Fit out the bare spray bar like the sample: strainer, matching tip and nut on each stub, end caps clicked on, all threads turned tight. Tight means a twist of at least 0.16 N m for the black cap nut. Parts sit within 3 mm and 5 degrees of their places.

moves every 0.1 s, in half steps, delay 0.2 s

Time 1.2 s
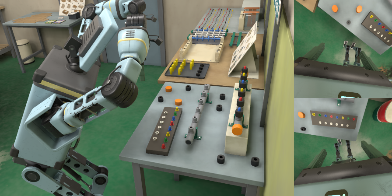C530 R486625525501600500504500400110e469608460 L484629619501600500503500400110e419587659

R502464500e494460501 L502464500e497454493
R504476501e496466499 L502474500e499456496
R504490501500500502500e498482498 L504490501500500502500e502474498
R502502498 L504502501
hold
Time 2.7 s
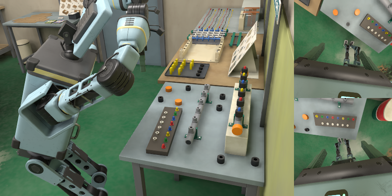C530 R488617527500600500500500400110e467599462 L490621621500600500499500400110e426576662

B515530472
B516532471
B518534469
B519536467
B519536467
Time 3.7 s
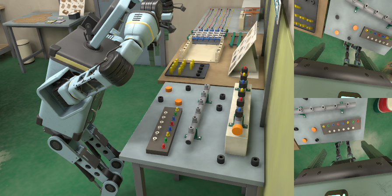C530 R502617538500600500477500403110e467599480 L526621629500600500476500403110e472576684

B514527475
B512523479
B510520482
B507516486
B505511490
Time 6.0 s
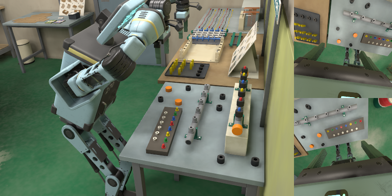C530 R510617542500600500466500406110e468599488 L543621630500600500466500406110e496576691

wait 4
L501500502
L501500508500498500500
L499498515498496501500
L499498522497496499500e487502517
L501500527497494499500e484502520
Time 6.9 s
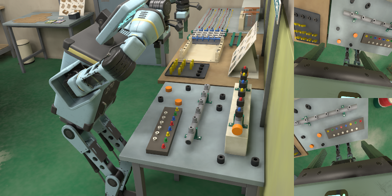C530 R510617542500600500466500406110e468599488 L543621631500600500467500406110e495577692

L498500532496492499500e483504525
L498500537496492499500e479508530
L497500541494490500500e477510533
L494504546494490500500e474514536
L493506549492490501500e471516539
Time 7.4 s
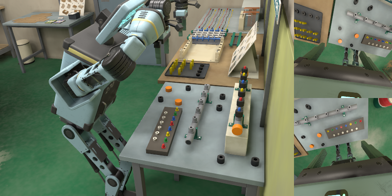C530 R510617542500600500466500406110e468599488 L543621640501600496473496404110e490579699

L492510551491490503500e472522543
L487512551489490504500e471526546
L487518549489490504500e469532546
L484522547486490503500e472536547
L483528544485492505500e472542547
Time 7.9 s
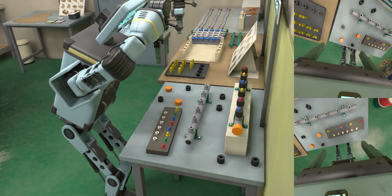C530 R510617542500600500466500406110e468599488 L540623654500599486483486402110e482585712

L480532536483494506500e475546544
L480538528484496508500e480554542
L480540522482498508500e484558541
L479544513480500509500e487562538
L478544503480502509500e492566534
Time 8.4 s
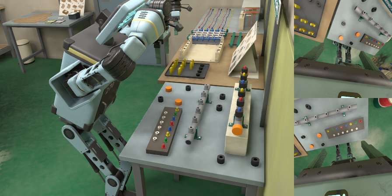C530 R510617542500600500466500406110e468599488 L535632664496595470490470405110e476600724

L478544492482502508500e501568529
L481544481482504508500e508572525
L482542472482506510500e516570518
L484540465485506511500e525570511
L487536460487504511500e529568505
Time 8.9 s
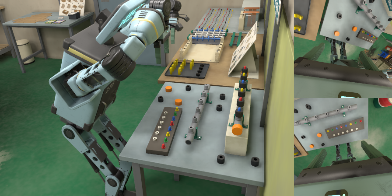C530 R510617542500600500466500406110e468599488 L529645662488587453491452413110e477619732

L487532454489504510500e535566499
L487526448492506509500e547558490
L487522441497506509500
L485518437499506509500
Re500500500 L485516437502508506500e556532473
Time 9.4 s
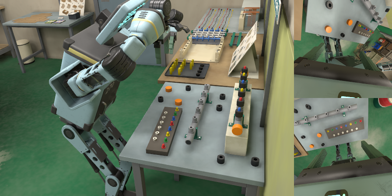C530 R510617542500600500466500406110e468599488 L526653650477580445492442419110e488635730

L483512438504508505500e560520465
L480506433507510502500e563512462
L478506436510510499500e562504458
L476504442512508498500e556494458
L476504447514508497500e553486457
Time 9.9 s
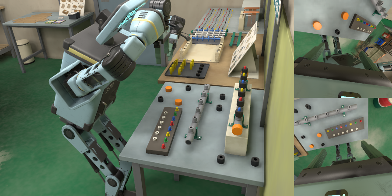C530 R510617542500600500466500406110e468599488 L521657632470581451488445417110e504641720

L476504453513508496500e549478452
L475504458515508493500e545478453
L477504461516508490500e541468452
L478504465517506488500e536464456
L480504473517504488500e530460456
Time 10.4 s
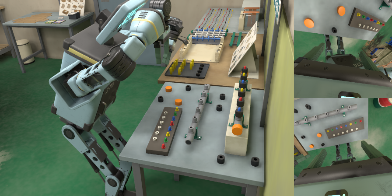C530 R510617542500600500466500406110e468599488 L514658619470589465479458412110e518635707

L482506479517504488500e524454458
L485504482516502486500e523458461
L487504485516502484500e515458463
L490506489515502487500e510456467
L493504492515500487500e508460468
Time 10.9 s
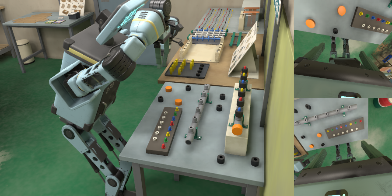C530 R510617542500600500466500406110e468598488 L509659612481596481472476407110e524623696

L494504496513498487500e504464475
L495504497511498488500
L497502499511500488500e501468478
L498504501509500490500
L500502500508498491500e497474486
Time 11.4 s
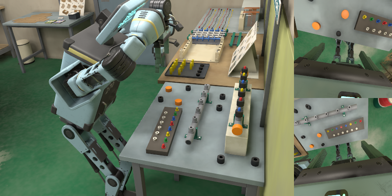C530 R510617542500600500466500406110e468599488 L507661610493600494470492405110e526614688

L500502500506498494500
L500500500503500497500
L500500500501500497500
Le497492497
hold
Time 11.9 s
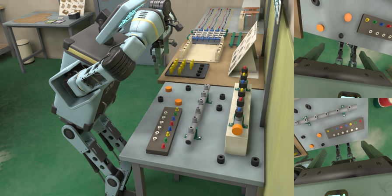C530 R510617542500600500466500406110e468599488 L507661610499600499471499404110e525610686

hold
hold
R490518484e478494480 L500506475
R481540468500500500460e456494458 L499516446500500500460
R477562457500498500460e449500450 L497528423502500499460
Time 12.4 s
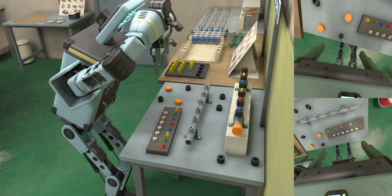C530 R509618542500600500467500406110e466598487 L507661610500600499471499404110e526608683

R475580456500498500460e456520445 L498540412502500499460
R477590461500498500460e467540446 L499550410500500500460
R480594465500498500460e473550450 L499556414498500501460
R480596467500498500471e477552457 L499560416497500499472
R479594469e477550461 L500562418
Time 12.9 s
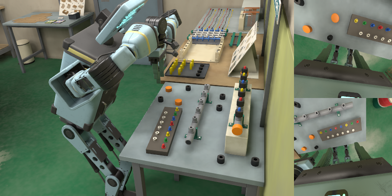C530 R503638531500600499468500405055e456605473 L507671588500600501471501404054e532610658

R479596469e475552464 L499566420
R482598470500498500500e475548468 L498570425500500500500
R484596472 L499570433
R482596472500498500500 L500566443
R483598474501498502500 L500556456
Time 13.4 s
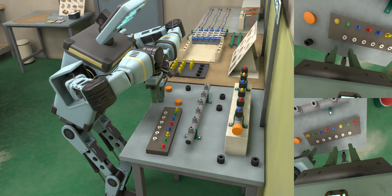C530 R498665523500600499469500405034e449619463 L506689566500600501471501404034e533620635

R485596475 L499540473
R487594479500498500500 L500520487
R488584483 L501506496
R491564486
R494548489
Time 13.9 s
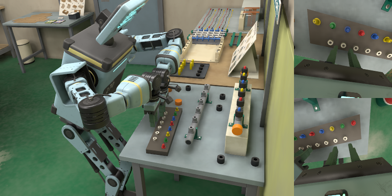C530 R494691516500600500471500404034e443633458 L506700558500600500471500404034e532626627

R498526494
hold
hold
R504512501 L504512501
R509526501 L506526500e501510497
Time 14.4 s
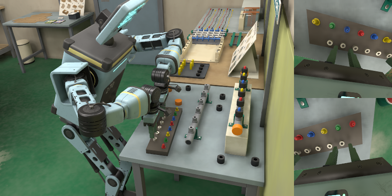C530 R493700514500600500471500404034e442636457 L506700558500600500471500404034e532626627

R508530499 L506528500e501512497
R504524499 L504522499e498508494
R500516500 L500516500e499506496
R500514500 L498512501
hold
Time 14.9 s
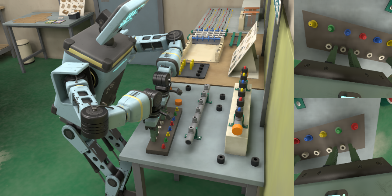C530 R495705514500600500471500404034e443639458 L508706557500600500471500404034e532628627

hold
R500498500500500500479 L500500500500500500479
hold
R500500500
hold
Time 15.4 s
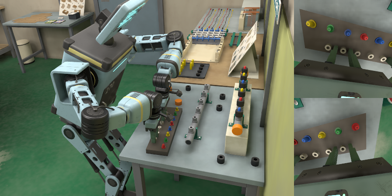C530 R494707514500600500471500404025e444639458 L507707558500600500471500404020e532629627

hold
hold
R500474500 L500472500
R504446501 L504444501
R522430509 L523428513
R546428516 L547428528
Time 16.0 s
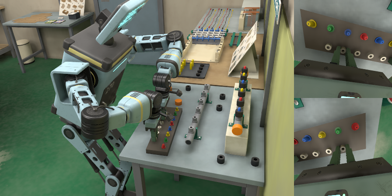C530 R495703514500600500471500404017e443637458 L508703557500600500471500404017e532626628

R570438525e556464530 L568438540
R584452531 L580454549
R589464533 L585466552e508484567
R591472533 L589472550
R595476531 L589476552
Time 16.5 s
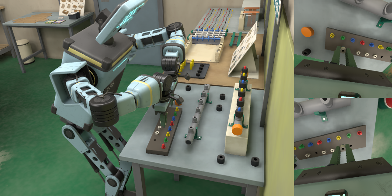C530 R511686520499600500471500404017e459630467 L523687567500600500471500404017e535619644

R595482531499500498500 L590480554
R589494531 L590488554
R581500528 L589492552e499502542
R564504521 L584498550e499500534
R545508514 L579500547499500498500
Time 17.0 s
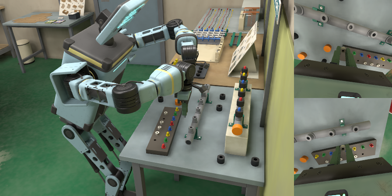C530 R536682529499600500471500404017e477629484 L548681582500600500471500404017e535620658

R522508508 L563506538
R507502502499500498500 L544508525
L521506512
L505502503
hold
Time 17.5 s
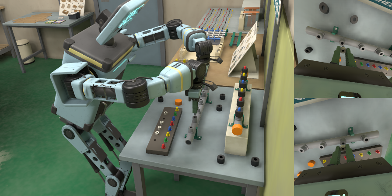C530 R544683532500600500471500404017e480630489 L565682592500600499471500404017e535622663

hold
R500502500
R498506501 L499504498
R498508501 L499508498
R498510501 L499512498
R500510500 L500512500
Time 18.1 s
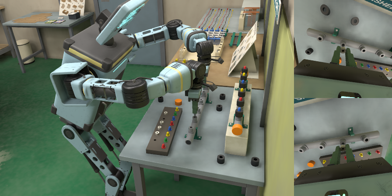C530 R544684532500600500471500404017e480630488 L565683592500600500471500404017e535623663

R500510500e501496502 L500510500
R500508500 L500510500
R501508502 L500512500
R498512501 L500514500
R500510500 L500510500
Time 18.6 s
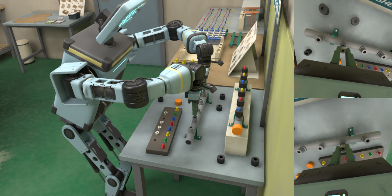C530 R544686532500600500471500404017e480630489 L565686592501600500471500404017e536624663

R500508500 L500510500
R500510500 L500510500
R500510500 L500510500
R500510500 L500510500
R500510500 L500510500
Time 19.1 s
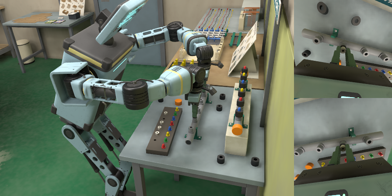C530 R544689532500600500471500404017e480632488 L565689591500600500471500404017e536626663

hold
L500502500
hold
hold
R500500500500500500517 L500502500500500500517
hold
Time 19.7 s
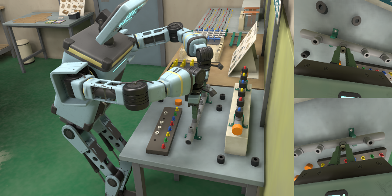C530 R544690532500600500471500404017e480632488 L565690591501600500471500404017e536626662

hold
R500500500
R496488499 L497486499
R489468497 L491464497
R465466495 L466462486
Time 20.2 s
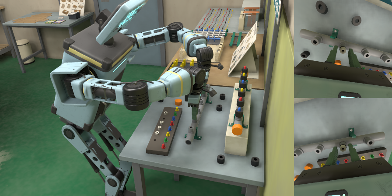C530 R544689532500600500471500404034e480632488 L565690591500600500471500404034e536626662

R429488490 L433482470e496478495
R406510485 L411502460
R401524482 L404514458
R403532486 L406522460
R405538488 L408528459
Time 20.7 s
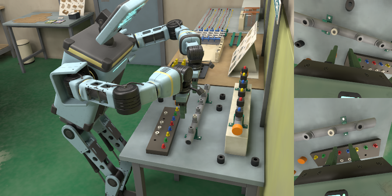C530 R525688529501600499471500404034e469631475 L547686584501600500471500404034e536622660

R409542486e448512458 L408530459e500500456
R417542486 L409532461e499502448
R432538491 L411536462e499508446
R451534493 L420540468
R473520496 L436534473
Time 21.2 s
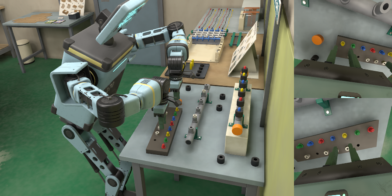C530 R501699526501600499471500404034e456635464 L522695573501600500471500404034e536624647

R487512498 L453532480
L470520487
hold
hold
hold
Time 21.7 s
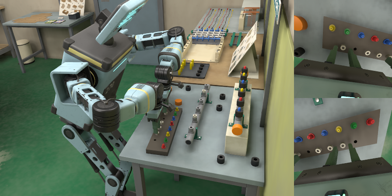C530 R497702525500600500471500404034e454636463 L510702568500600500471500404034e535627638

L500500500
R500502500 L500502500
R500510500 L500512500
R500520500 L500520500
R502522499 L500522500
R502518499 L502518499
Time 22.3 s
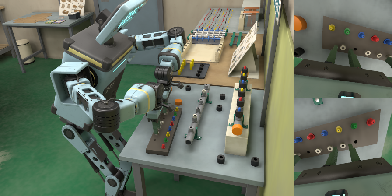C530 R498703525500600499471500404034e454638463 L511703568500600500471500404034e535628638

R500514500 L502512499
R498508501 L500508500
hold
hold
R500500500500500500479 L500500500500500500479
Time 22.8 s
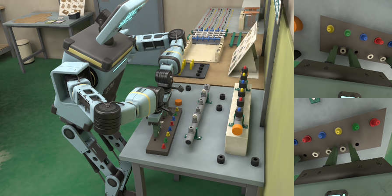C530 R498707525500600500471500404034e454639463 L511707568500600500471500404034e535630638

hold
hold
hold
hold
R500500500500500500495 L500500500500500500495
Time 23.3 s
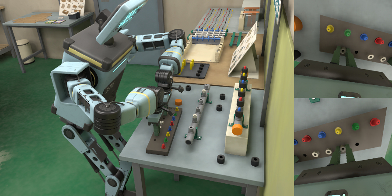C530 R498707525500600500471500404017e454639463 L511707568500600500471500404017e535630638

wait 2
R500470500 L500474500
R505440503 L503446501e497462509
R528426516 L520430515
R556426528 L542430530
R579438539e562464547 L563440544
R589454546e567470555 L574456551
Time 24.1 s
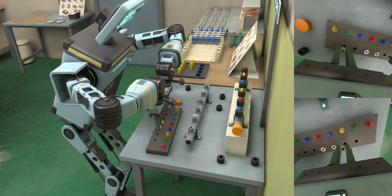C530 R504692528500600500471500404017e458632466 L515693571501600500471500404017e535622644

R594466547 L577468554
R596472548 L580472555
R596480548 L581478559e494496563
R599486549 L583482559e493496559
R596494548 L585486558e494504551
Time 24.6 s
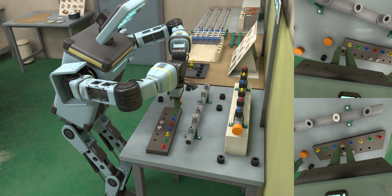C530 R529683541500600500471500404017e477628485 L536684586500600499471499404017e535620663

R586500543 L583490559e494506544
R568506532 L583494559e494506538
R549508521 L582496557e494506534
R527508510 L577500554
L569504549
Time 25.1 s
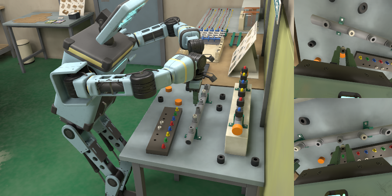C530 R550682552500600500471500404017e489629505 L560681602500600499471499404017e533622675

R499502498 L555508538
L539510527
L520506515
hold
hold
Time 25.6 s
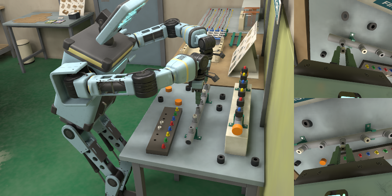C530 R551683552500600500471500404017e489629506 L573683612500600500471500404017e533624678

R500500500
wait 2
R500502500 L502502499
R500506500 L502506499
R500510500 L500510500
R501510502 L500510500
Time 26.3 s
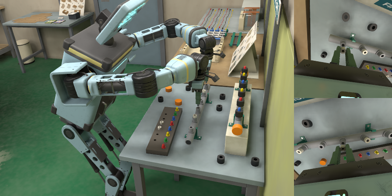C530 R551683552500600500471500404017e489629506 L573683612501600500471500404017e533625678

R500510500 L500510500
R500510500 L500510500
R502510499 L500510500
R502508499 L500510500
R500508500 L500510500
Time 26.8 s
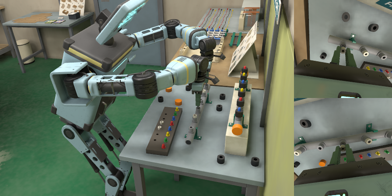C530 R551686552500600500471500404017e489631506 L573686611501600500471500404017e533626678

R500510500 L500510500
R500510500 L500510500
R500510500 L500510500
R500510500 L500510500
R500510500 L500510500
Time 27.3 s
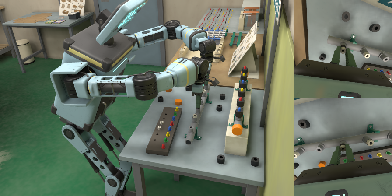C530 R551688552500600500471500404017e490632506 L573689611501600500471500404017e533627677

R500508500 L500508500
hold
hold
R500500500500500500517 L500500500500500500517
hold
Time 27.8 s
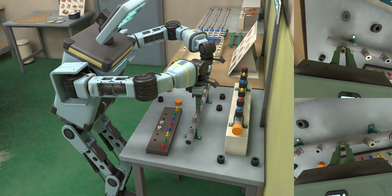C530 R551690552500600500471500404017e490633506 L573691611501600500471500404017e533628677

hold
R500500500
R498496501 L500496500
R495474497 L496476495e497482499
R486452490 L487456485e496470495
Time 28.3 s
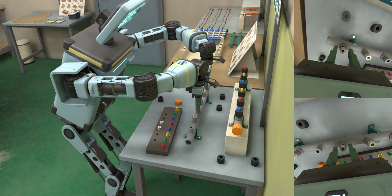C530 R551690552500600500471500404034e490633506 L573691611501600500471500404034e533628678

R459452467 L460460463
R432466449 L436480441
R418482437 L425498428
R413486436 L425502426e508490460
R413494436 L425508428e507492453
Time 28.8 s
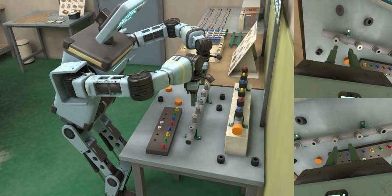C530 R540680544501600499471500404034e481627490 L563683602501600500471500404034e534623672

R414498438 L426512430e507496447
R413500436 L425516428e506496443
R413506436e420500432 L423520429e504498437
R413508436 L423520429
R416508438 L425518428
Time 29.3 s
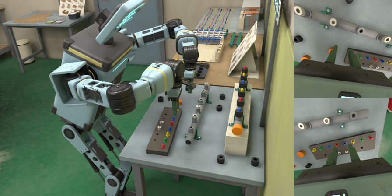C530 R516680527501600499471500404034e461627469 L542687582501600500471500404034e536621657

R418514439 L426524430
R427514445 L428526431e492504425
R442514458 L428528431
R459512472 L428528431
R480508485 L432530436
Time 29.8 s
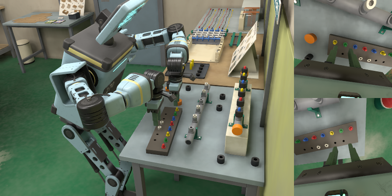C530 R495683511501600500471500404034e438630456 L521693563500600500471500404034e534623635

L440532442
R502500499 L454528456
L467522471
L484512484
hold
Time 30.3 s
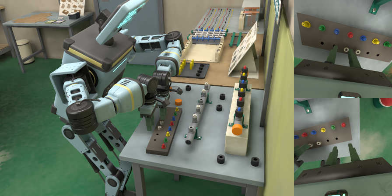C530 R491684508500600499471500404034e435631455 L505701548500600500471500404034e529629618

R500500500 L500500500
hold
L500502500
L500510500e500500500
L500520500e499504498
L500520500
